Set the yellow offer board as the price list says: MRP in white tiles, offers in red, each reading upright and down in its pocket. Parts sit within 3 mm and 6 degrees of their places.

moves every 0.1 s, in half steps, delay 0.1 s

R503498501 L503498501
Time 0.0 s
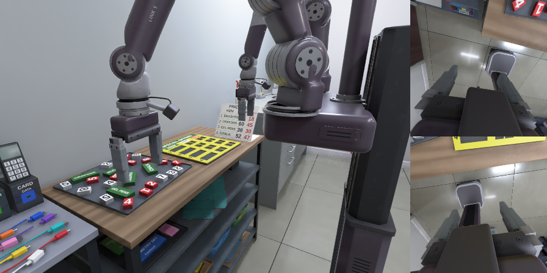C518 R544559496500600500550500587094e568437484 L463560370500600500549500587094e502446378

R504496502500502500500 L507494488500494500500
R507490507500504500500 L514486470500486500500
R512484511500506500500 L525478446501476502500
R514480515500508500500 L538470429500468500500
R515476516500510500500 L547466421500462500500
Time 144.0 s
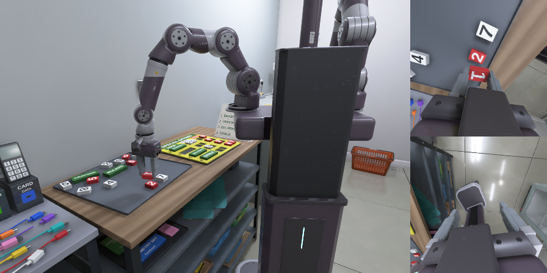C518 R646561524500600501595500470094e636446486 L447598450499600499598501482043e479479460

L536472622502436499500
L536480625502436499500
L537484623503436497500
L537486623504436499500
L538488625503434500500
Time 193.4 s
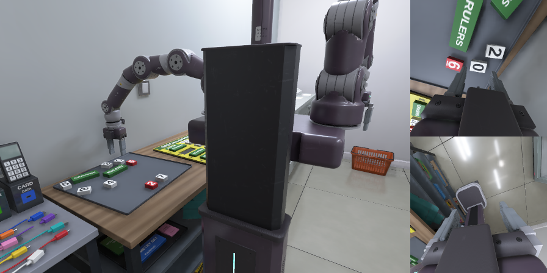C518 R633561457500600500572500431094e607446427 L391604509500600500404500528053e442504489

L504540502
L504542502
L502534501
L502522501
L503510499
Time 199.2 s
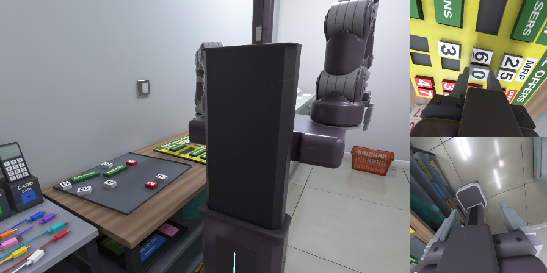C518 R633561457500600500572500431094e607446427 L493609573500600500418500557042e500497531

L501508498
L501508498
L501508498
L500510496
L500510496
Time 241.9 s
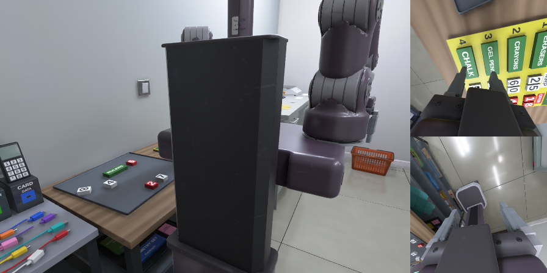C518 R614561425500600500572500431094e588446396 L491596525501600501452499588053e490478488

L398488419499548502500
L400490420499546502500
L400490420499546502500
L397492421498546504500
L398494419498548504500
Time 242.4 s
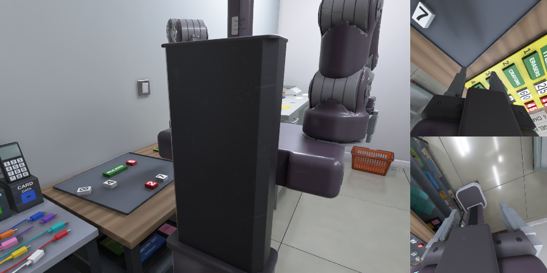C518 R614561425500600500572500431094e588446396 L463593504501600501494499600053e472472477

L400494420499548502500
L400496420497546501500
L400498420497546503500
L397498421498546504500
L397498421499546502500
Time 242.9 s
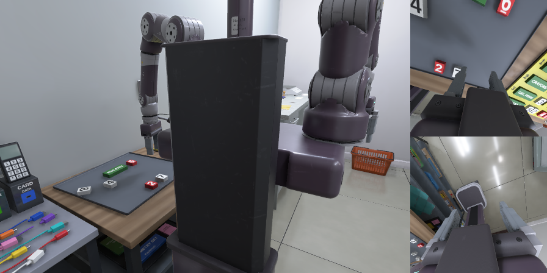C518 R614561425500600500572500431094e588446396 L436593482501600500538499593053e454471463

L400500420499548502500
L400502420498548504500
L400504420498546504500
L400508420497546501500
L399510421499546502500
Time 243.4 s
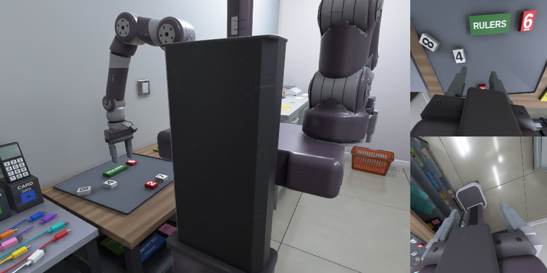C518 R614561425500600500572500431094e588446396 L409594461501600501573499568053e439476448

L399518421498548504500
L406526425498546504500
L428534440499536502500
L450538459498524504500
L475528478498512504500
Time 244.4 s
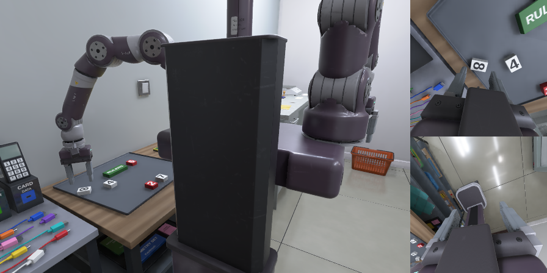C518 R614561425500600500572500431094e588446396 L384604441500600500595500532053e426491437

hold
L502498501
L504498502
hold
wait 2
L503518503500502500500
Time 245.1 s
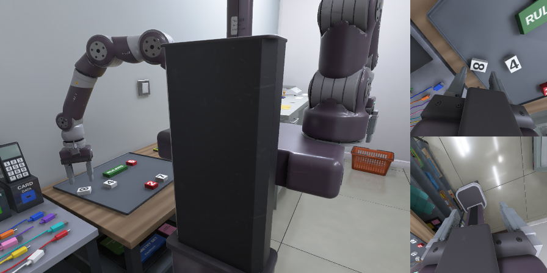C518 R614561425500600500572500431094e588446396 L384604441500600500595500532053e426491437

L504538506
L503542503
L502534501
L502520501
L503508499
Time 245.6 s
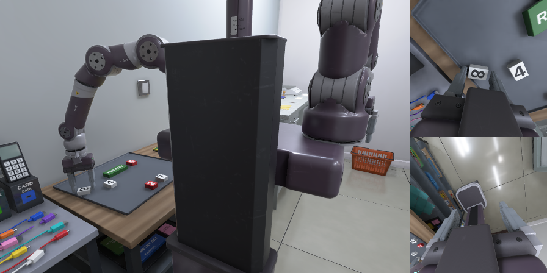C518 R614561425500600500572500431094e588446396 L384613442501600500595500531053e423499438

L503502499
hold
hold
L502498501500500500478
hold
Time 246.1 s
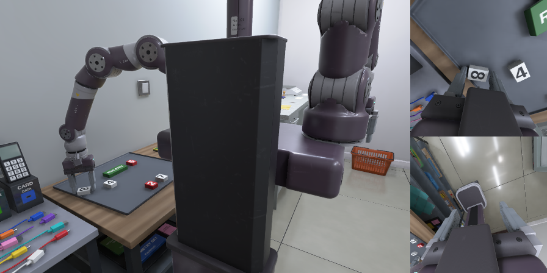C518 R614561425500600500572500431094e588446396 L384614442500600500595500531043e423499438

hold
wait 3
L502472501
L507446505499496502500
L527430523500480500500
L550430546500466500500
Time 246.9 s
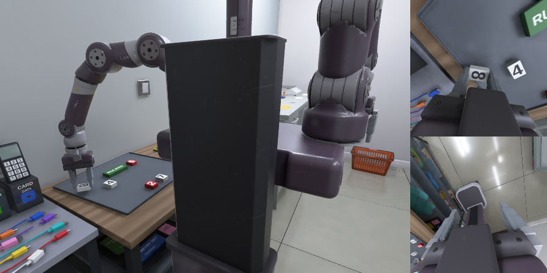C518 R614561425500600500572500431094e588446396 L385607443499600500594501534042e427491439

L570442565501460498500
L584460578501458498500
L588472584501458498500
L590480585501456498500
L592484585501456498500
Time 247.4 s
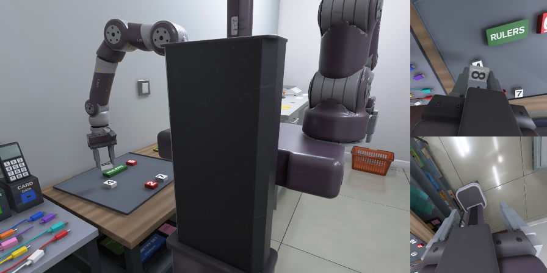C518 R614561425500600500572500431094e588446396 L404595462499600499574501567042e440477452

L593486586502456496500
L593488586502456496500
L592490585501456498500
L591490587503456499500
L591492587503456499500
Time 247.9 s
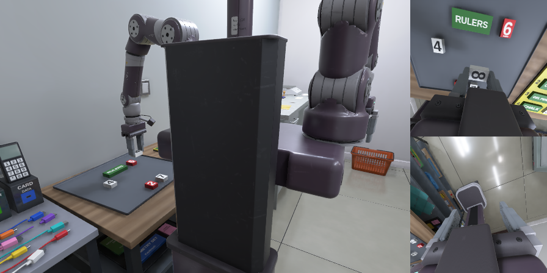C518 R614561425500600500572500431094e588446396 L429592486499600499541501591042e455472467

L592492585501456498500
L592494585501458498500
L593496586503458497500
L593496586503456497500
L592496585501456498500
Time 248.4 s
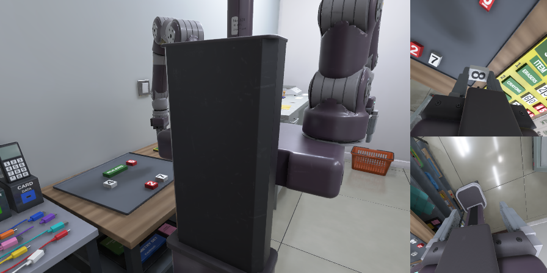C518 R614561425500600500572500431094e588446396 L453590510500600499501501600042e471473480

L591498587501456498500
L591500587503456499500
L592502585503456499500
L592504585503456499500
L590508585503456499500
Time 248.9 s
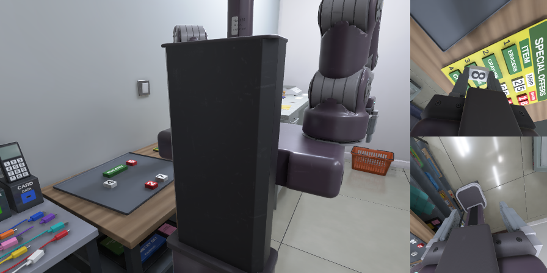C518 R614561426500600500572500431094e588446396 L477591534500600499460501592042e486480492

L590514585503458499500
L591520583501458498500
L587530581501456498500
L579542574503458499500
L558554553503466499500
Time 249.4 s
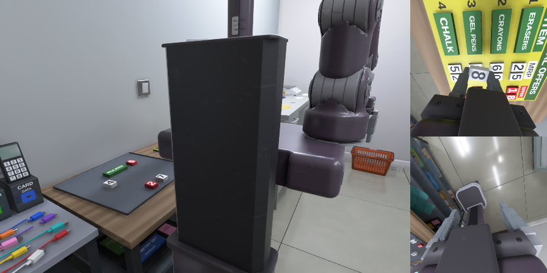C518 R614561426500600500572500431094e588446396 L500597557500600498427501568042e499499504

L535554530503478499500
L516536513503488499500
L506516502
L501506498
hold
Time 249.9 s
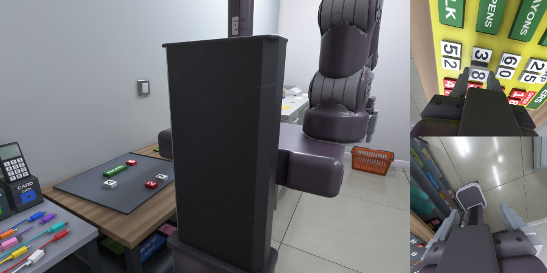C518 R614561426500600500572500431094e588446396 L507607563500600499418501557042e502510506

hold
hold
hold
hold
L498496495
hold
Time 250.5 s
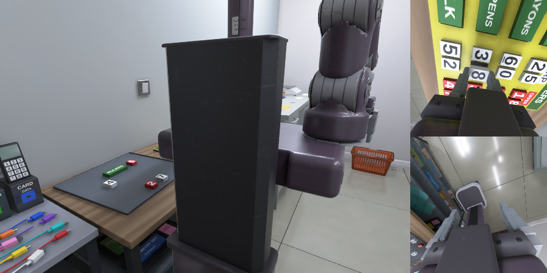C518 R614561426500600500572500431094e588446396 L507607563500600500418500557042e502510506

hold
hold
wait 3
L501500498
L501504498
L501506498
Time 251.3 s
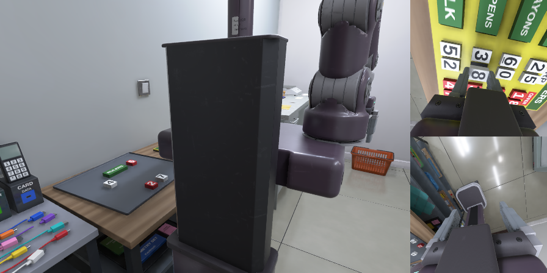C518 R614561426500600500572500431094e588446396 L507607563500600499418501557042e502510506

L501508498
L501508498
L501508498
L499510497
L499510497
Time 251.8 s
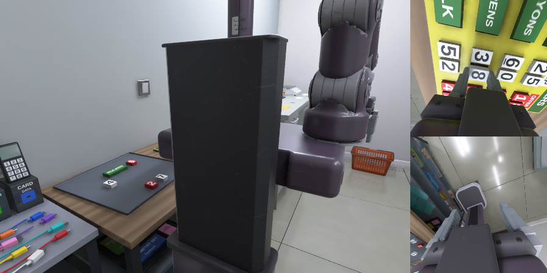C518 R614561426500600500572500431094e588446396 L507610563500600499418501557042e502513506

L499508497
L501508498
L501508498
L501508498
L499508497
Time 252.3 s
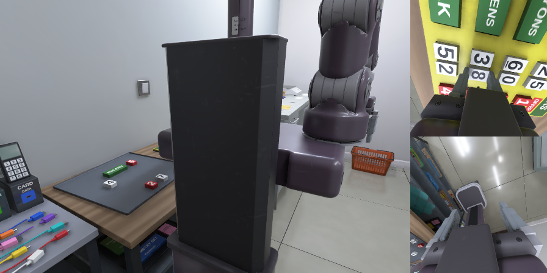C518 R614561426500600500572500431094e588446396 L507613563500600499418500557042e502516507

L499498497
hold
hold
hold
hold
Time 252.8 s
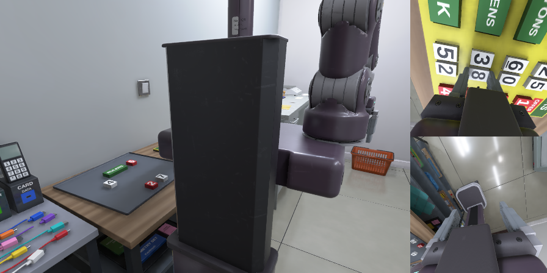C518 R614561426500600500572500431094e588446396 L507613563500600500418501557042e502515507

hold
L501498498500500500511
hold
hold
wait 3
L499476497502502501500
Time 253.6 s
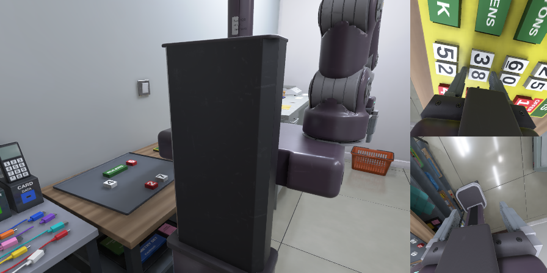C518 R614561426500600500572500431094e588446396 L507613563500600499418501557053e502516507

L501452494502506501500
L502432479502522501500
L506422461500540500500
L507416444500552500500
L506418435500556500500
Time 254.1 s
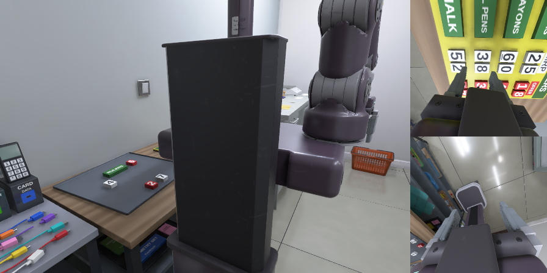C518 R614561426500600500572500431094e588446396 L508596556500600501436499577053e502494501

L508424427498556499500
L511430420497556501500
L511438413497556501500
L510448411497554501500
L508466421498546499500
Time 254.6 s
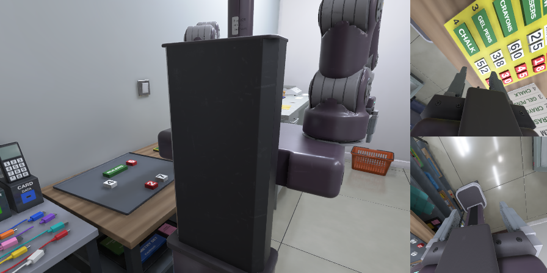C518 R614561425500600500572500431094e588446396 L511578534500600502483498598053e503471486

L505480437498534499500
L503490462497520501500
L502498481497510501500
hold
L501498498498500499500
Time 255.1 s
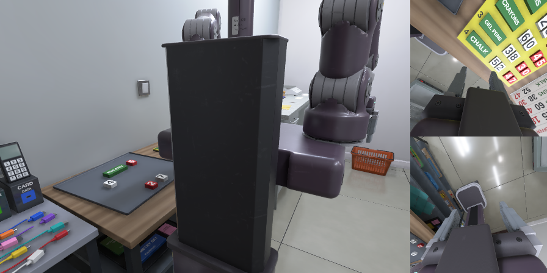C518 R615561426500600500572500431094e588446396 L512576525500600501501499600053e504466480

hold
hold
L499498497500500500540
hold
hold
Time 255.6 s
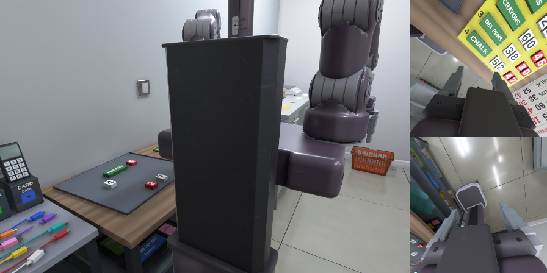C518 R614561425500600500572500431094e588446396 L512576526500600500500500600094e504466480

hold
hold
hold
hold
hold
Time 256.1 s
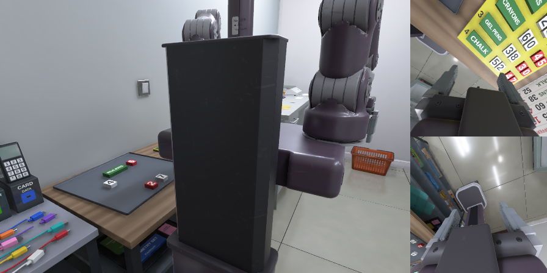C518 R614561426500600500572500431094e588446396 L512576526500600500500500600093e504466480

hold
hold
hold
hold
hold
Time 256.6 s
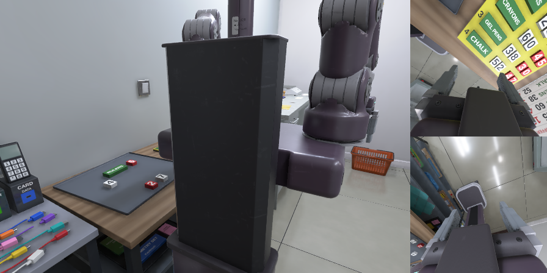C518 R614561426500600500572500431094e588446396 L512576526500600500500500600093e504466480

done
